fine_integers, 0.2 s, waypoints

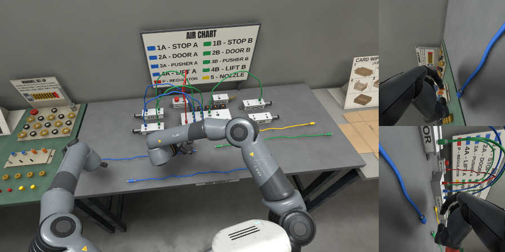R 560 -162 56, -27 -72 -64, 86 -48 17, 10, tips 17 28 107, 26 65 109, 6 44 75, -13 40 66. L 782 373 54, 24 72 -65, -97 16 -18, 9, tips 18 -28 108, 26 -65 109, 6 -44 74, -13 -40 67. Base. Camera 87 97 854, 57 -29 -77, -49 -87 -3
56021,-16150,5640,21444,11506,-8571,1004,1717,2789,10729,2559,6505,10939,560,4380,7468,-1308,3984,6628,78238,37286,5427,-15820,17185,5155,937,1755,-2821,10775,2555,-6454,10917,560,-4362,7442,-1311,-4035,6672,0,0,0

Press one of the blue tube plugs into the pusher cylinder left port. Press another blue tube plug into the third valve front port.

55964,-16172,5334,21445,11506,-8570,981,1723,2782,10730,2513,6514,10934,560,4421,7458,-1331,3990,6588,78293,37262,5170,-15822,17185,5152,971,1747,-2825,10781,2548,-6450,10921,560,-4362,7452,-1313,-4034,6681,-10,0,-3
